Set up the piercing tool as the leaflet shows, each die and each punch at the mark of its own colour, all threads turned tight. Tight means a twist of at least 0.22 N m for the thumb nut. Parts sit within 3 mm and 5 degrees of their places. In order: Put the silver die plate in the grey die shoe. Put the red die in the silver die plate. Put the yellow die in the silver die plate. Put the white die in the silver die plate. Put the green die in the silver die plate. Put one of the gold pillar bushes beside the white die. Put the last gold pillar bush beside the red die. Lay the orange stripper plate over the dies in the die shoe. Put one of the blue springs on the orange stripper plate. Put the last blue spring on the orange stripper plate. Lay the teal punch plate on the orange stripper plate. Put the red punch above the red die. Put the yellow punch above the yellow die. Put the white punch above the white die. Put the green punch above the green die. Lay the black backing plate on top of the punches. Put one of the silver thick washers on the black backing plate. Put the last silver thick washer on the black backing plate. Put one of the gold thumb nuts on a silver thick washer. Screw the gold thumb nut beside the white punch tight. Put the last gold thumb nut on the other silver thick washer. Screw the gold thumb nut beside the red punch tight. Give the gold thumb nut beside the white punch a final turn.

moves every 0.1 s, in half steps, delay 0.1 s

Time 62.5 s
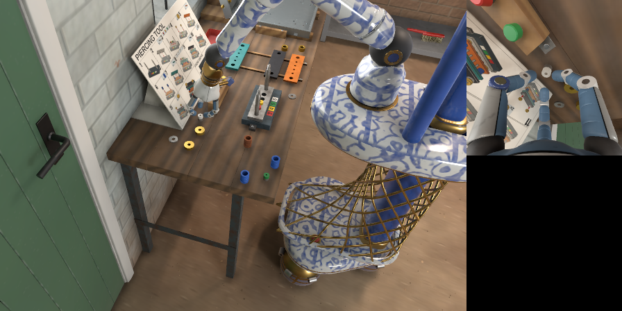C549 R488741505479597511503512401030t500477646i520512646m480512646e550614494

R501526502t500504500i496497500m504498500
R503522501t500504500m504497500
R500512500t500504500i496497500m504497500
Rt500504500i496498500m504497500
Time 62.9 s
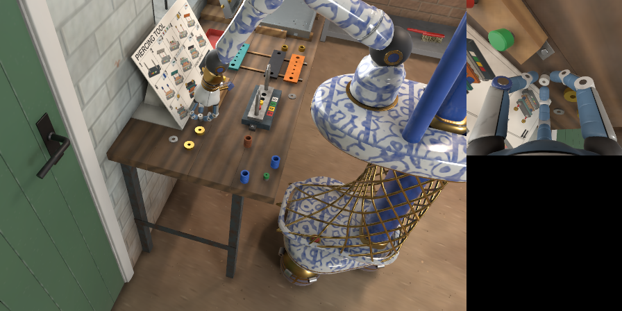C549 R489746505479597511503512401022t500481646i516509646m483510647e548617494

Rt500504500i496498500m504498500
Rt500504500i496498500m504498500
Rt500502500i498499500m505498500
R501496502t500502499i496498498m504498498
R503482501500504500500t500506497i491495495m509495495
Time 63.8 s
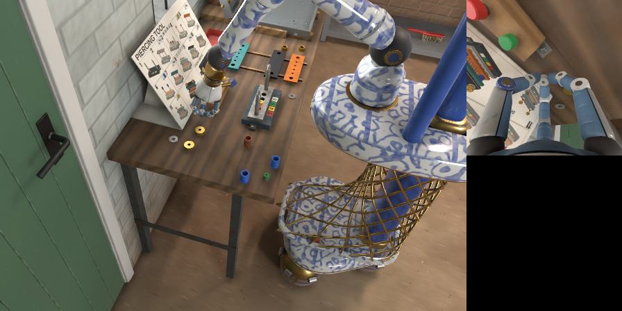C549 R492740505479597512495512401012t500485646i512507646m489507646e551611492

R588446498497544497500i491493494m509493494
R589446510497546497500t500510496i489493494m510492494
R587444522498546496500t500510495i489493493m511492493
R582444535498546496500
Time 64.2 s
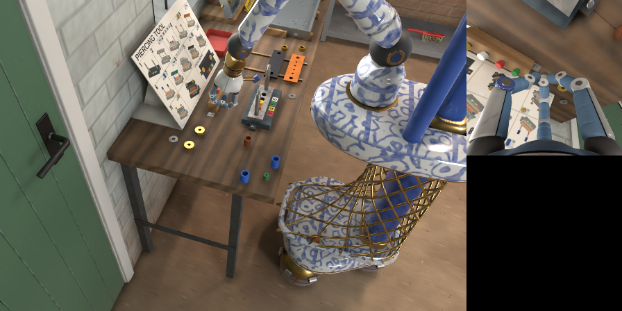C549 R512726505485598516460509409012t500485646i511507646m489507646e566594485

R578442546497546497500e562454502
R572444557497546497500i490492494
R569450562497546497500
R570466568496552495500
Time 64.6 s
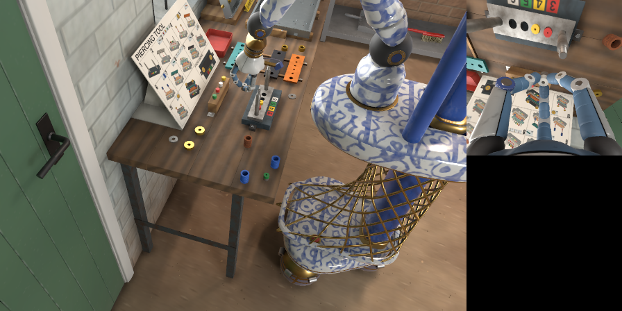C549 R527715514491598518434508425012t500485646i511507645m489507646e577587486

R571488570496556495500
R560528560497554497500m510492494
R543564547498550496500
R525580529498538496500t500510496i491493495m508493495
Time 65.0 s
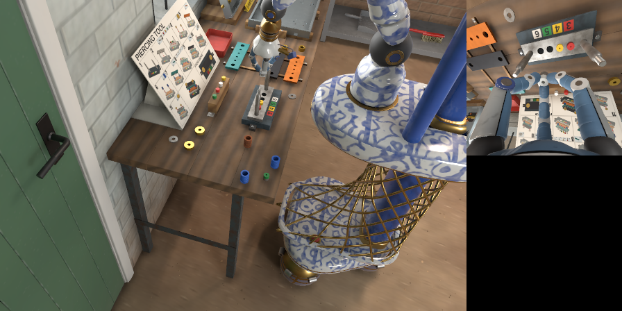C549 R542713528499599516410507457012t500485646i512506646m489506645e581584492

R512580512499524498500t500511495i490492494m510492494
R506562504500514500500
R503542501500510500500
R499520498m509492494
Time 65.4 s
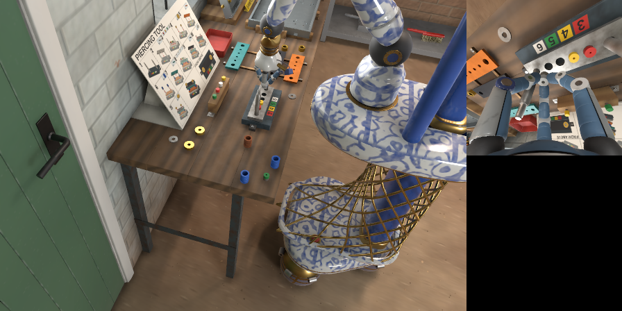C549 R546730532505599515403508477012t500485646i512506646m489506646e567594497

Rt500509495i492493495m507493495
Rt500508496i494495496m505494497
hold
hold
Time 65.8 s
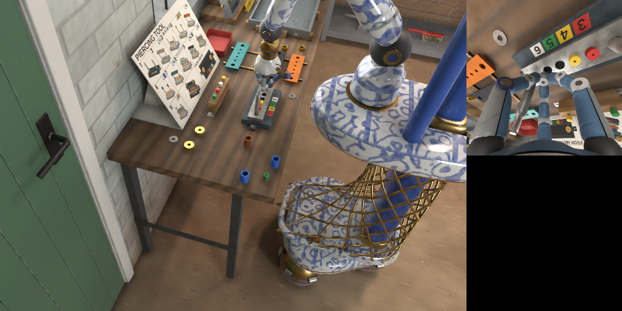C549 R546732532505599515403508479012t500484646i512506646m488506646e565596497

hold
hold
R500502500
R497506499498500501500
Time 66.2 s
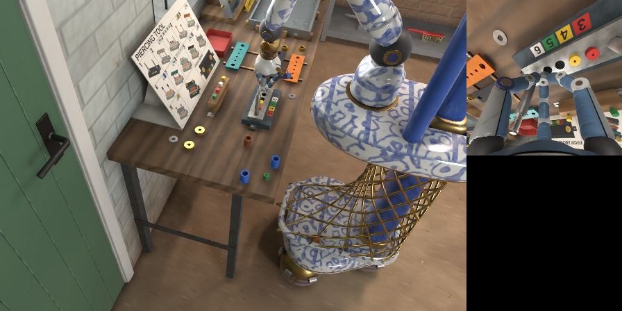C549 R546732532505599515403508479012t500484646i512507646m488506646e565596497

R497510499
R497512499
R498510496
R499510498
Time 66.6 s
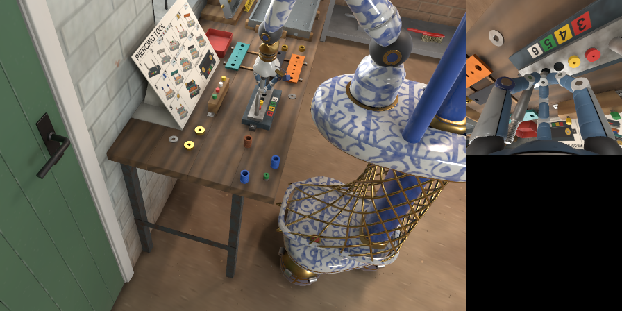C549 R545735531505599514403508479012t500484646i512507646m488506646e564597499

R499510498497500499500
R499510498
R500510500
R500508500i495494497
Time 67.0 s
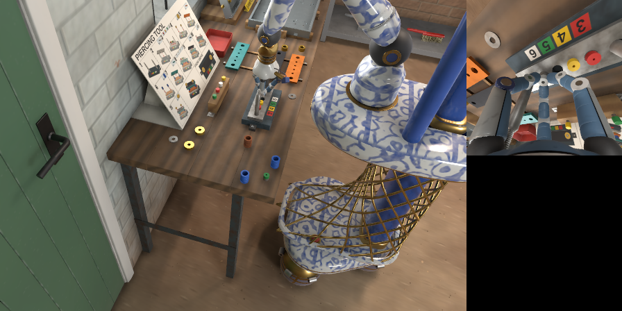C549 R545737531506599513403508479012t500484646i512507646m488506646e563599500

hold
hold
R501500502
hold
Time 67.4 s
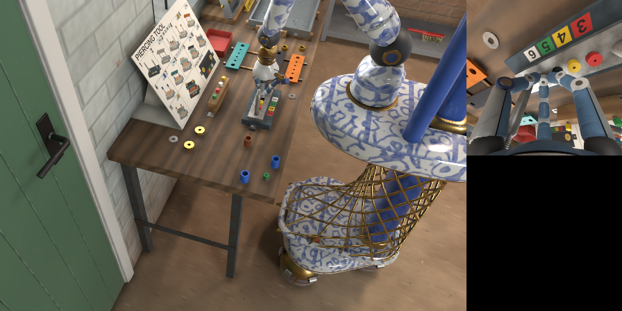C549 R545738531505599513403508479013t500484646i512506646m488506646e562600500

hold
hold
R500500500t500505498i497496498m503496498
R500502500t500501500i499499500m501499500
Rt500499500i501500500m499500500
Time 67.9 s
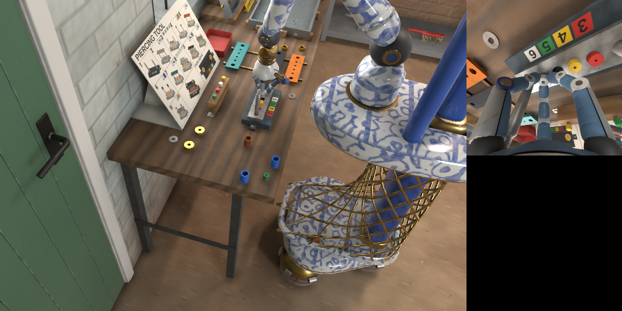C549 R545738531505599513403508479013t500484646i512506646m488506646e562600500

Rt500499500i501501500m499501500
Rt500498499i502501499m498501499
R500496500t500498500i502501500m497501500
R500482500t500498500i502501500m498501500
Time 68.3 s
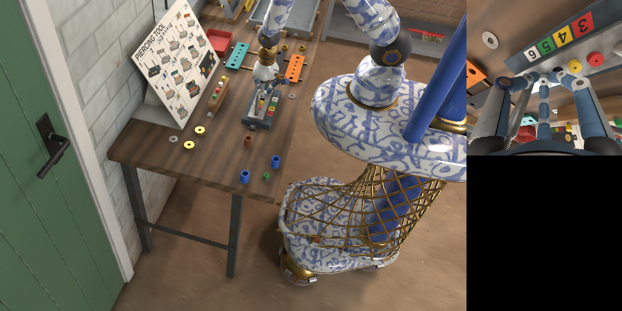C549 R545738531505599513403508479016t500482646i514507646m486507646e562600501

R501466497t500498500i503502500m496502500
R510452483498498501500t500497500i505503500m496503500
R520448465498496501500t500497500
R531468439498494501500i503502501m497502501
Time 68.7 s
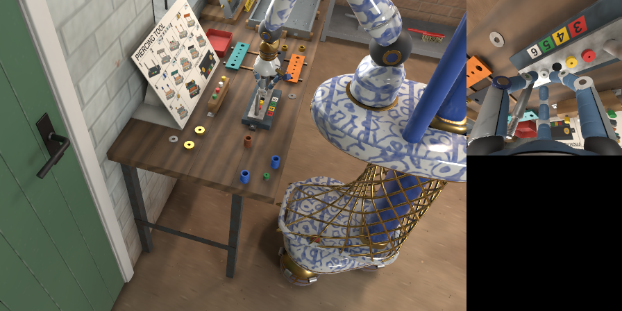C549 R546732529505599513403508478023t500479646i517509646m483509646e567595498

R537494417496496500500
R535508407496496500500
R529510403496496500500
R518510399496496500500
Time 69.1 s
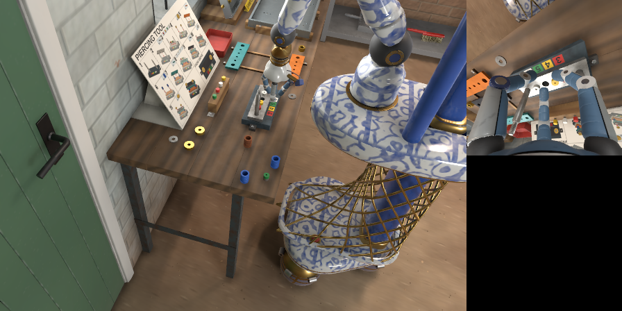C549 R553728513503599511404506474029t500477646i520511647m480511647e573589489

R509510398494494500500
R501510398494494500500
R491508400494494502500
R482508399494494502500
